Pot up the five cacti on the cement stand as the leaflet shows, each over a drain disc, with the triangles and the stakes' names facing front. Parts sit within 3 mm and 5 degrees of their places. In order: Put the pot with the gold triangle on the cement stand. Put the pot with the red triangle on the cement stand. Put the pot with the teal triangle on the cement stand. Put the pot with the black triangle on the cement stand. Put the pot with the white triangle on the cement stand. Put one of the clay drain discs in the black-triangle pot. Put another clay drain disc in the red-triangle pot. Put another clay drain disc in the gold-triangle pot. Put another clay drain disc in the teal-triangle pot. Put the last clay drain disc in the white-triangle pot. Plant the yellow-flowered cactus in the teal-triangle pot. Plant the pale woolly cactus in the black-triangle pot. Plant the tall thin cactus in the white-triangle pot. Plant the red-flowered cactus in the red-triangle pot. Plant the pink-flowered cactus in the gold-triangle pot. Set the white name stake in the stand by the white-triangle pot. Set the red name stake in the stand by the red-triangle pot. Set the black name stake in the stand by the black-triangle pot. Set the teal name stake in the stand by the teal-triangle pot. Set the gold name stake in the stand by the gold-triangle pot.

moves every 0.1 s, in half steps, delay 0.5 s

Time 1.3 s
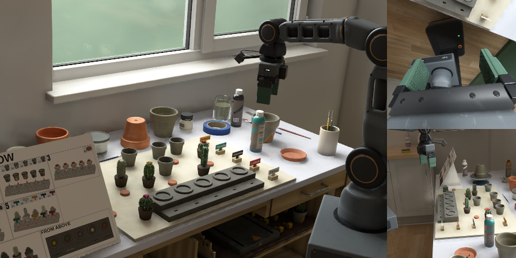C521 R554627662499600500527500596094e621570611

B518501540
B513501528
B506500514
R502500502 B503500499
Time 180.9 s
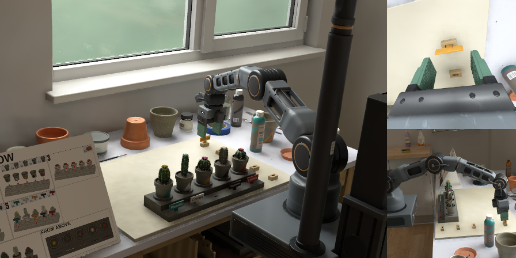C521 R524695761493599508575500566065e563621684

R500518502
R500510502
hold
hold
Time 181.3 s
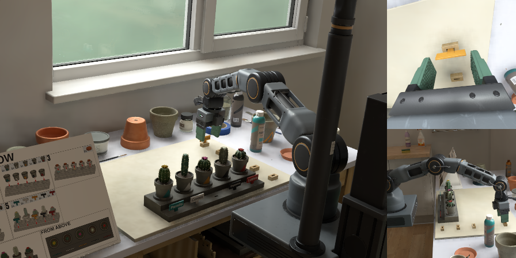C521 R523699761493599508575500566065e562624685

hold
R500500500500500500460
R500500500500500500460
R500500500500500500460
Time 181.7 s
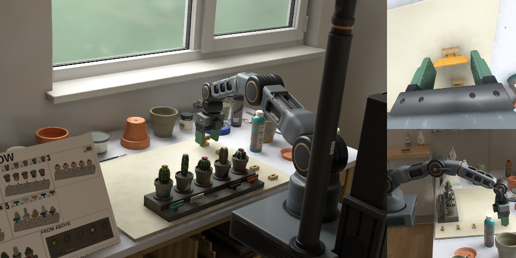C521 R523702762493599508575500566065e561627685

hold
R500500500500500500460
R500500500500500500490
R500488500500500500490
R500466500500500500490
R501438492
R502416480
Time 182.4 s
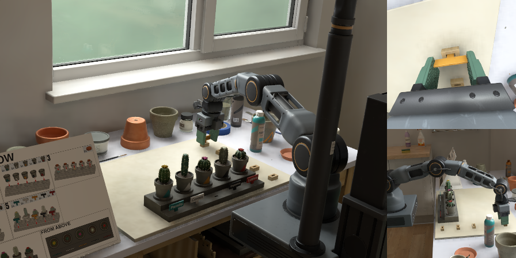C521 R523702762493599508575500566051e561627685

R503408462
R503412440
R504426421
R504436411
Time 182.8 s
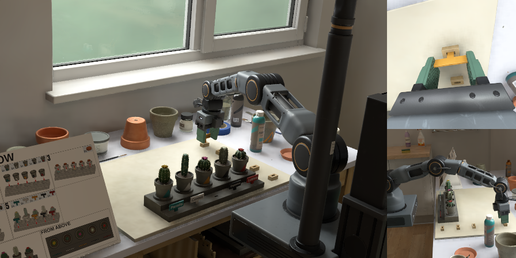C521 R523697762493599508575500566051e562622684

R505448405
R506456399
R507464396
R507470394
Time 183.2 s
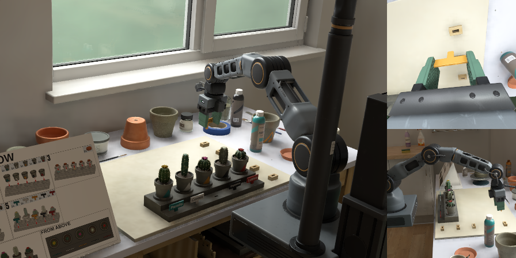C521 R524678752493599508575500566051e565602673

R506476391
R506482391
R506488391
R506494389
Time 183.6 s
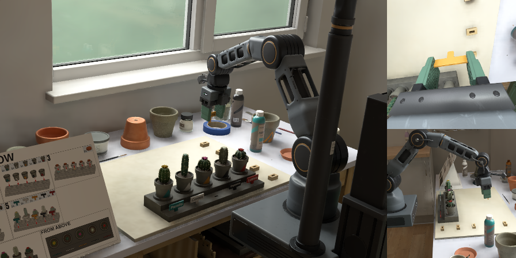C521 R525667731493599509575500566051e570585657

R506498389
R506500391
R506504391
R506510391
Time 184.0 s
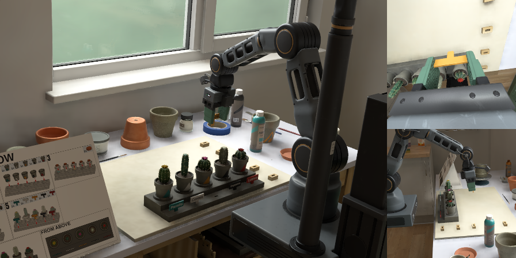C521 R527662708493599509575500566051e576575640

R505526395
R503546403
R503566417
R503582429
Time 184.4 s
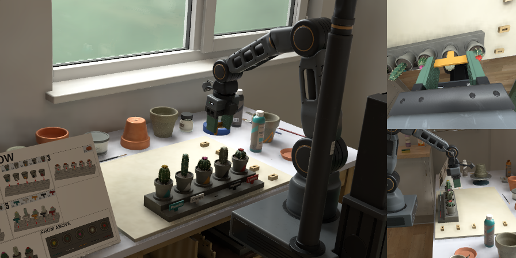C521 R528662687493599508575500566051e583572629

R503590448
R503594464
R500582480
R500562490
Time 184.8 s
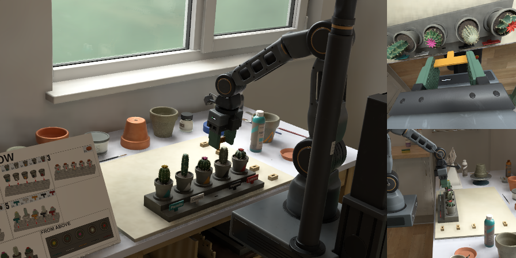C521 R530669662493599508575500566051e590570620

R501536496
R500514500
hold
R500500500
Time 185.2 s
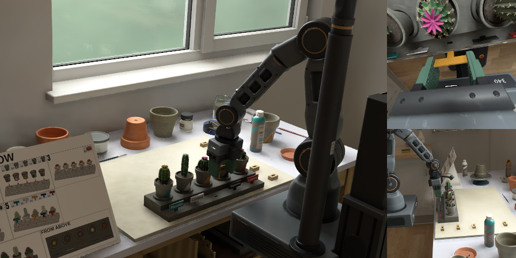C521 R531686653494599508575500566051e581571624

hold
R500502500
R499504504500498500500
R499506504
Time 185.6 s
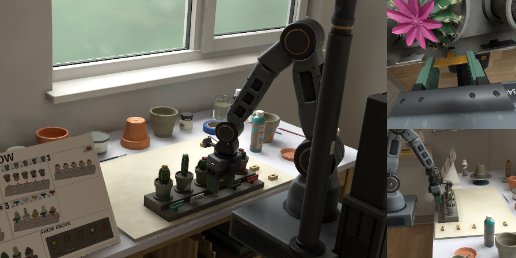C521 R531695651493599508575500566051e573573628

R500506502
R500504500
hold
hold
R500506500
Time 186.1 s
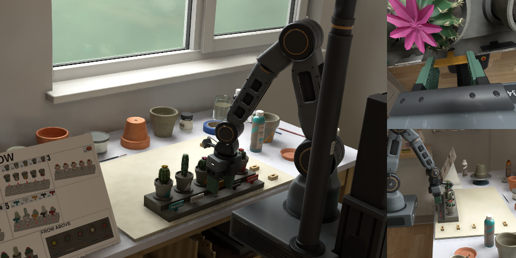C521 R530696652493599508574500567051e573574628

R500512500
R500516500
R500516500
R500514500
R500510500
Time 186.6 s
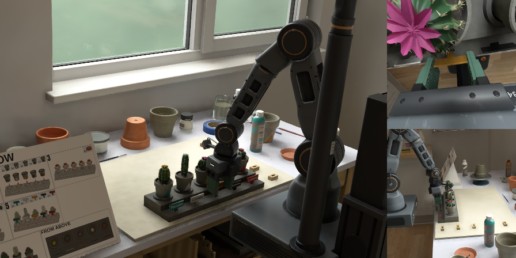C521 R530697652493599508574500567051e571574629

hold
hold
hold
R500500500500500500510
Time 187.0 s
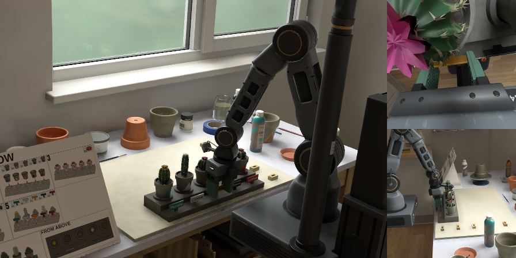C521 R530700652493599508574500567051e569575630

hold
hold
hold
hold
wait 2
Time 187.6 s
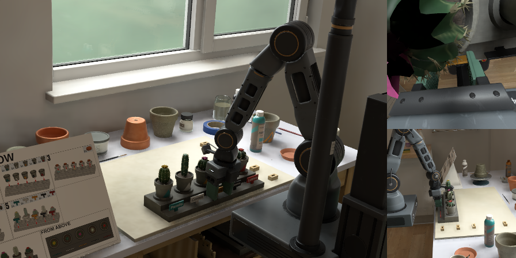C521 R530701652493599508574500567051e568576631

hold
R500480500
R500456500
R502428500
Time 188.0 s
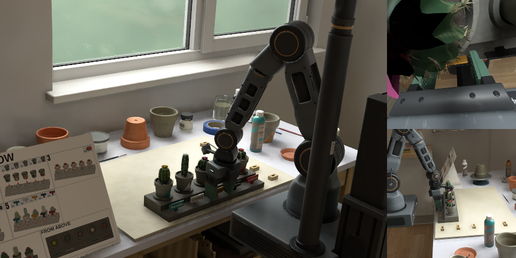C521 R530701652493599508574500567061e568576631

R502408500
R502398498
R502398498
R500404498502500500500
R503416494502502502500
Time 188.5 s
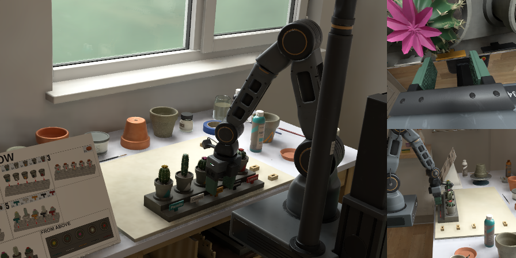C521 R531692652493599508574500567061e576572626

R508448489504502503500
R511480486504500503500
hold
hold
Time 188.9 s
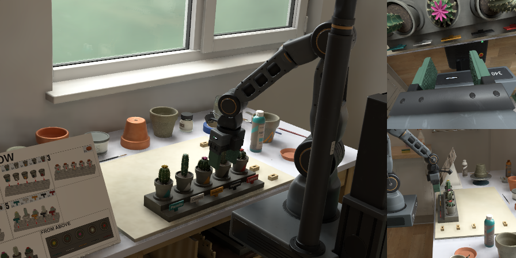C521 R531670651492599508574500567061e595570616

R500502500
hold
hold
hold
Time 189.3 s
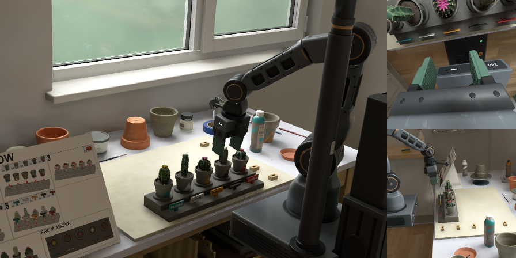C521 R533663649490599510575500567061e603571613

hold
hold
hold
hold
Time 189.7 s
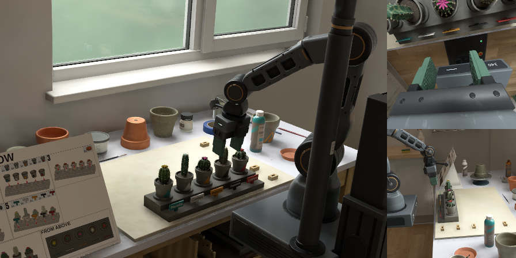C521 R533664649491599510575500567061e603571612

hold
hold
hold
hold
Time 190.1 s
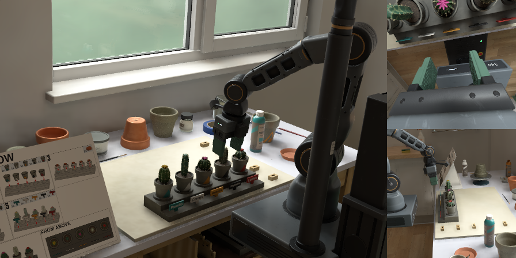C521 R533664649491599510575500567061e603571612

hold
hold
hold
hold
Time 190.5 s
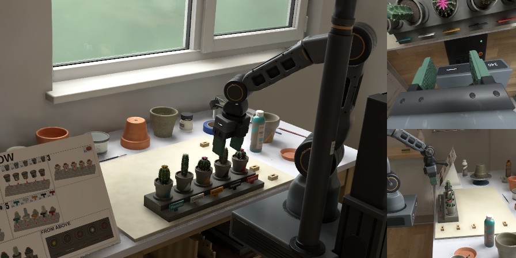C521 R533664649491599510575500567061e603571612

done
